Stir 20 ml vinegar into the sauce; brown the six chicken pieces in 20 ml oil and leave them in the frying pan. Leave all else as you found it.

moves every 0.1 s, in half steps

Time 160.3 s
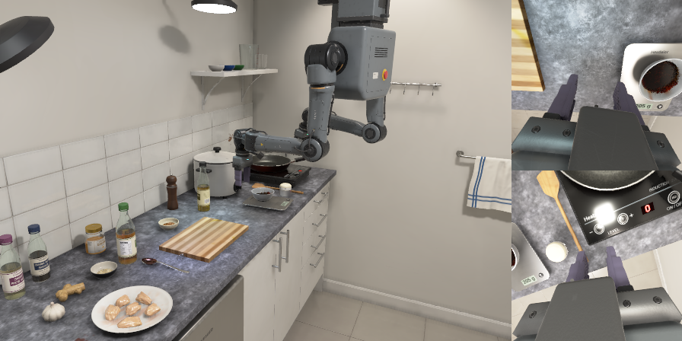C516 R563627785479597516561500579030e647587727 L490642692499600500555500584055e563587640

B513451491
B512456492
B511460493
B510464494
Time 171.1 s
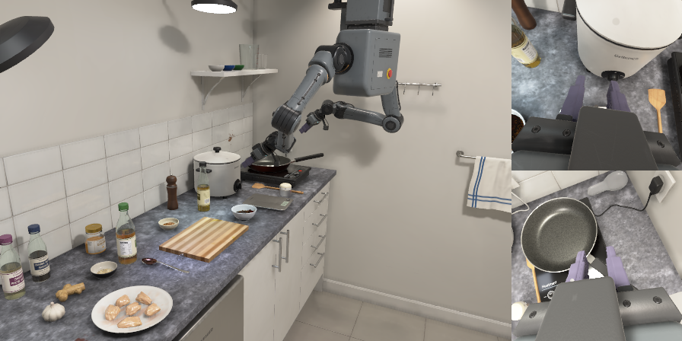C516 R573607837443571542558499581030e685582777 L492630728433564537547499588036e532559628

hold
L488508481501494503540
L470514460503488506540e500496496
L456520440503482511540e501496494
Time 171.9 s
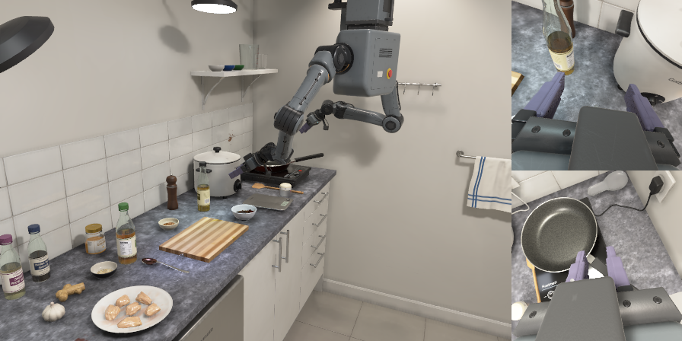C516 R573608837443571542558500581030e685582777 L476637707419554522526500597094e535559626

L442528428503474511500e507514511
L437538444503480511500e504520521
L434546463502486508500e503526531
L444544485501492503500
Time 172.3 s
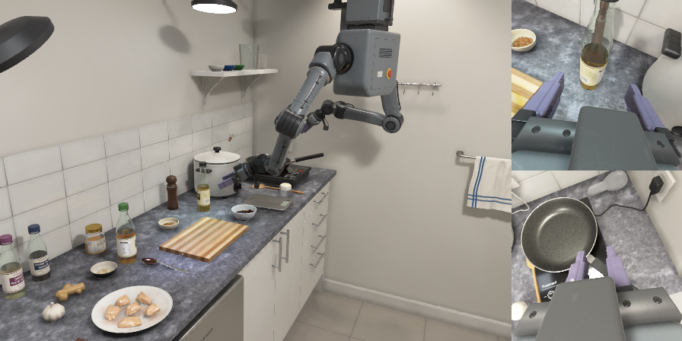C516 R573608837443571542558500581030e685582777 L462645694412547510511500599094e536563631

L460536498
L478520502
hold
L500500500
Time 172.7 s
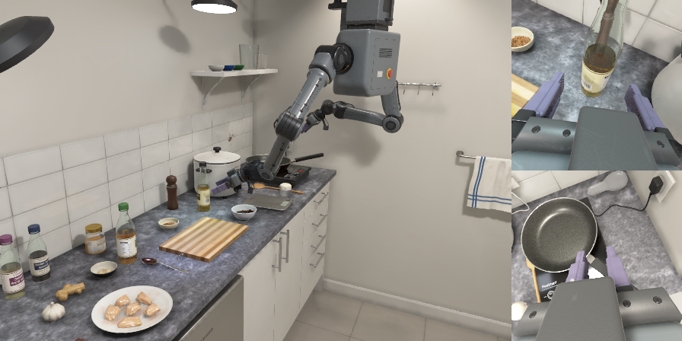C516 R573607837443571542558499581030e685582777 L457650694412547509510500600094e536566635

hold
L497502501
L480510503
L458522506
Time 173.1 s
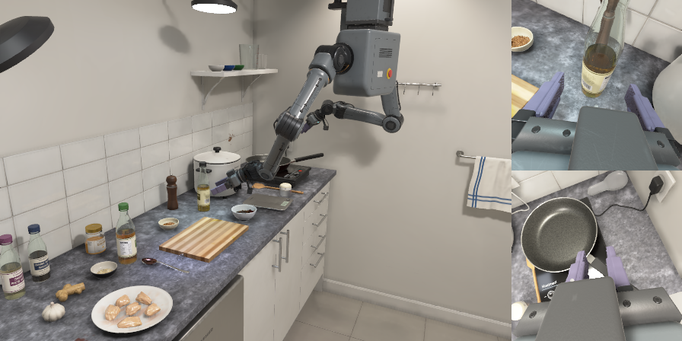C516 R573608837443571542558500581030e685582777 L455651694412547509510500600094e536566636

L443530507
L439532507
L443530507
L452526507
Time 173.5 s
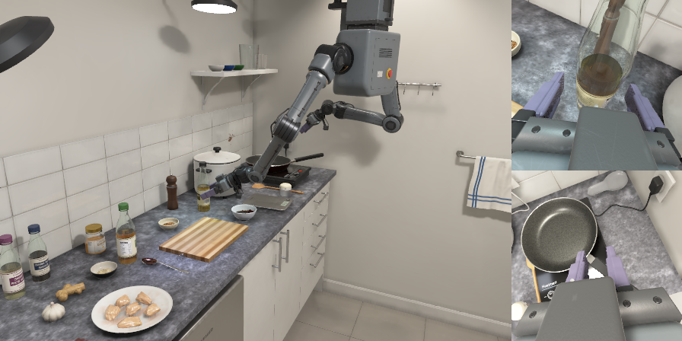C516 R573608837443571542558499581030e685582777 L443657695412547509510500600094e534571647

L473516503
hold
hold
hold
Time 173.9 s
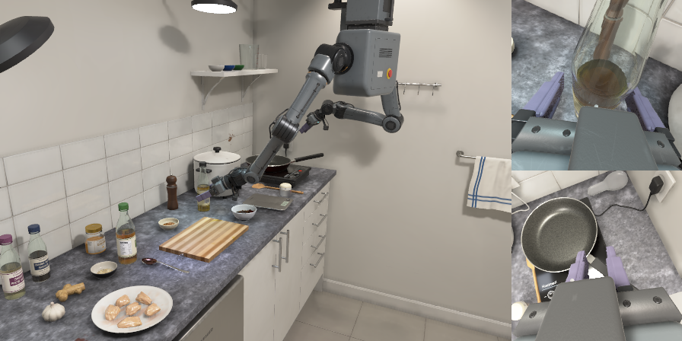C516 R573608837443571542558500581030e685582777 L438660696412547509510500600094e533572651

R500500500500500500522 L500500500499500502460
R500500500 L500500500499500502460
L500500500500500500460
hold
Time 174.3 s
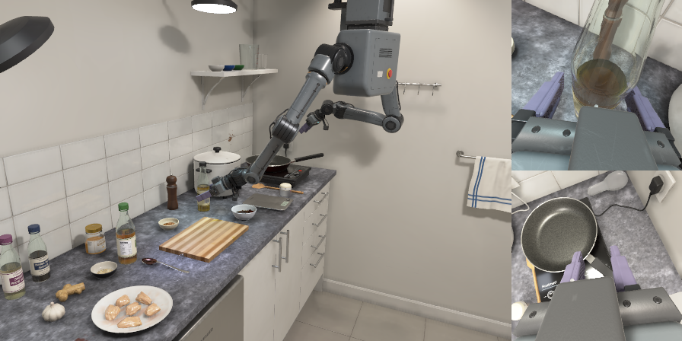C516 R573608837443571542558499581041e685582777 L438660696412547508510500600094e534572651

L500500500500500500460
L502500501500500500460
L502500501500500500460
L499500502500500500490
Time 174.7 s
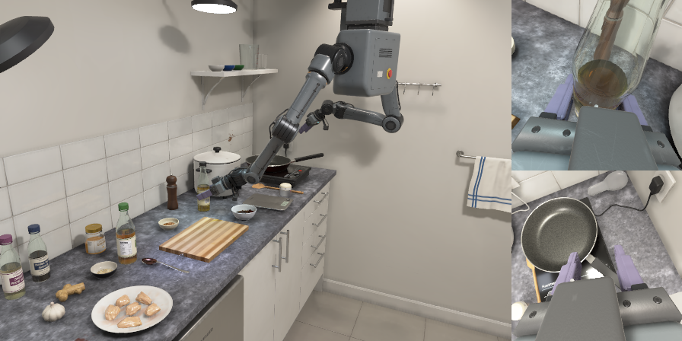C516 R573608837443571542558500581052e685582777 L438660696412547508510500600061e534572651

R500498500499502502500 L499496502500500500490
R498492499493512505500 L502474501500500500490
R495484497483526509500 L502446501e485472450
R490474497475544516500 L513426510500502500500e483462437
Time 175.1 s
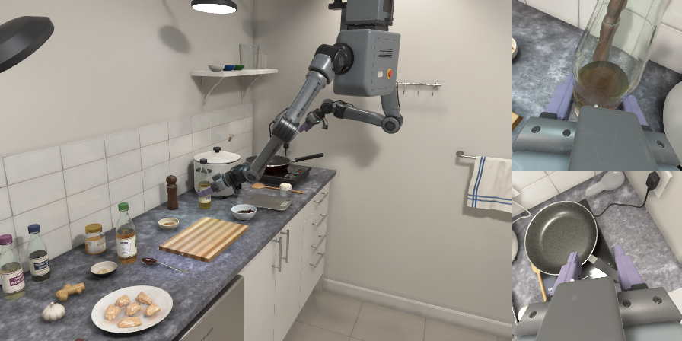C516 R572606837444571543566507575052e683583774 L439655696412547508510500600060e532569646

R489464496467558522500 L534422526500508500500e489462439
R489456496460566526500 L563436543501514503500e496468450
R484456491457572527500 L581446552501520503500
R478456483456574528500 L586452560502520501500
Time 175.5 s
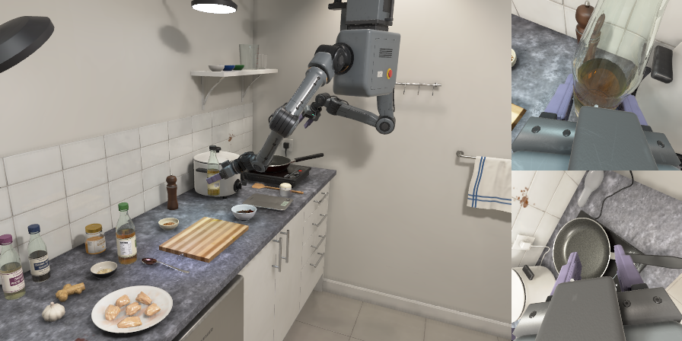C516 R569597835453575547588538529052e676584784 L452641704413547517520501598060e531562634

R474460476456574528500 L586454560502520501500
R467464465455574530500e441444637 L587454558500520500500
R461464460455574532500e431456590 L587454558499522502500
R452464450456572533500e418466559 L584456563501522503500
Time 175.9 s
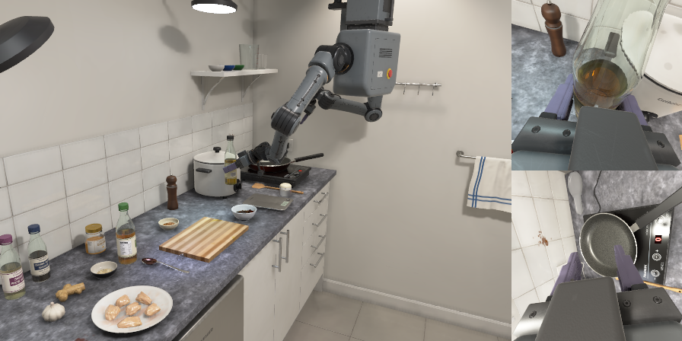C516 R563589829460580545579555472052e664572815 L469632716417548528532500595060e532560630

R445466446455570534500e412472538 L581458569502524504500
R439468438457570535500e408476521 L575462579502526508500
R434470430460568535500e406478511 L567468588501528510500
R435474431462564534500 L556474600502532513500
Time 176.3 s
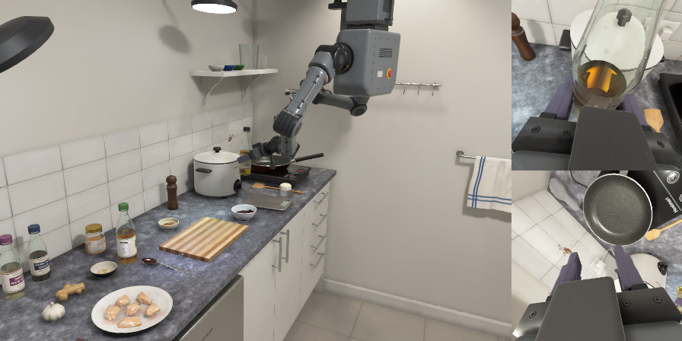C516 R549581814461584539527551418052e644566821 L489624734422543546552502585060e534564633

R437476437466560531500 L544478605503534515500
R451480449473546524500 L536486607504534518500e495522550
R467486465481532517500 L531490607505532519500e490520554
R484494484490516510500 L530490606504532518500
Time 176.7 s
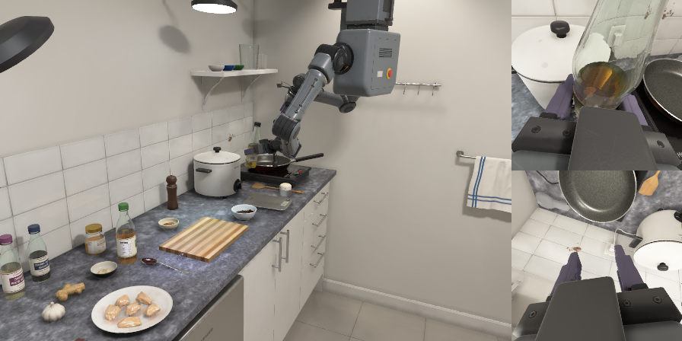C516 R538577803459584536487534407052e630562820 L497620758431532566571509570060e533569644

L530492606504534518500
R500500500 L530492606504534518500
R500500500500500500500 L528492605504532518500
L528492605504532518500e484504569
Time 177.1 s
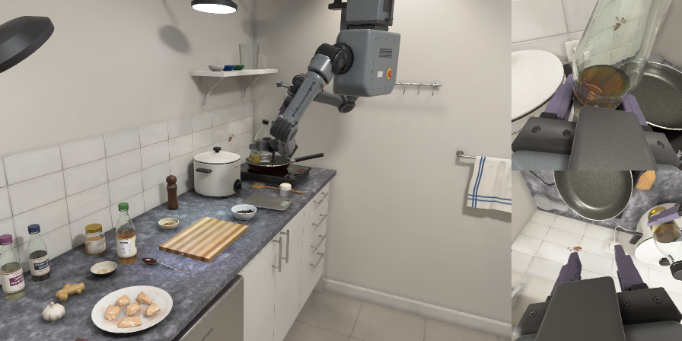C516 R538577802459584536484532407052e629562820 L504619781446521582584518551060e532573657

L531492605504534518500
L529492604504534518500
L531494605502532517500
L531492605502532517500
